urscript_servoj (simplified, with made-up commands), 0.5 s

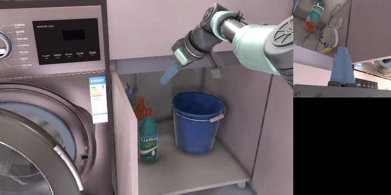R joints -64 50 110 111 -18 -59 -52, 524 -93 653, 62 -19 -76, 21 98 -7, 0. Torso joints 442. Camera 172 592 973, 46 -77 -44, -86 -52 0
servoj([-1.1110, 0.8703, 1.9192, 1.9456, -0.3118, -1.0333, -0.9162])
rq_move(255)
set_torso([0.442])

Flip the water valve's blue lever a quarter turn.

servoj([-1.1091, 0.8769, 1.9103, 1.9596, -0.3212, -1.0477, -0.9159])
set_torso([0.390])
